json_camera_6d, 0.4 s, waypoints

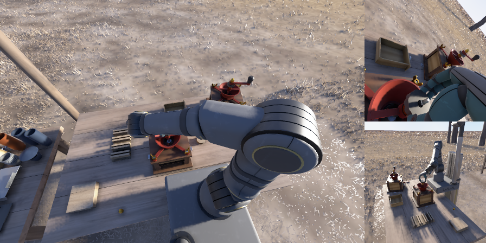R -67 39 591, 1 58 82, 55 -68 48, 35, tips 13 15 104, 18 63 105, 3 63 105. Base. Head -11 54. Camera 1524, 0 -58 -81
{"arm": {"position": [-0.067, 0.039, 0.591], "rotation": [-0.836, -0.444, 0.323, 0.549, -0.684, 0.480], "gripper": 0.035, "thumb": [0.013, 0.015, 0.104], "index": [0.018, 0.063, 0.105], "middle": [0.003, 0.063, 0.105]}, "base": [0.000, 0.000, 0.000], "head": [-0.200, 0.948]}

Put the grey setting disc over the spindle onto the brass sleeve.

{"arm": {"position": [-0.067, 0.043, 0.596], "rotation": [-0.837, -0.450, 0.310, 0.547, -0.687, 0.479], "gripper": 0.021, "thumb": [0.014, 0.030, 0.102], "index": [0.018, 0.054, 0.104], "middle": [0.004, 0.058, 0.104]}, "base": [0.001, -0.001, 0.000], "head": [-0.200, 0.945]}
